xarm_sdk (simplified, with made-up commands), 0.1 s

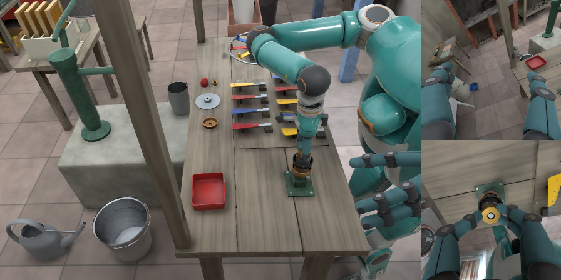R 355 -18 974, -2 0 -100, -44 -90 1, 22, tips 0 -22 144, 12 16 146, -12 18 146. L 462 300 1268, 84 -33 -42, -50 -77 -39, 126, tips 0 75 145, 12 -74 147, -12 -74 147. Camera 715 518 1657, -13 -69 -71, -96 27 -9
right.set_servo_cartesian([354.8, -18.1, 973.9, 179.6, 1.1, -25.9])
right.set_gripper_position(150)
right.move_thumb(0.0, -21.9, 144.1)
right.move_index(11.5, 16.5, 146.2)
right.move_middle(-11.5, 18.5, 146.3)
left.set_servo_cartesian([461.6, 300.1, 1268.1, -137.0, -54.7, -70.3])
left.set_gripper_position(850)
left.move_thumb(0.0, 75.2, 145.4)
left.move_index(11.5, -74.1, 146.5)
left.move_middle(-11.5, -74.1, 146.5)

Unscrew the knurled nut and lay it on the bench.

right.set_servo_cartesian([355.0, -17.0, 974.4, 180.1, 1.2, -10.6])
right.set_gripper_position(52)
right.move_thumb(0.0, 8.1, 129.4)
right.move_index(11.5, -6.8, 135.8)
right.move_middle(-11.5, -8.5, 134.2)
left.set_servo_cartesian([461.6, 300.3, 1268.0, -137.0, -54.7, -70.3])
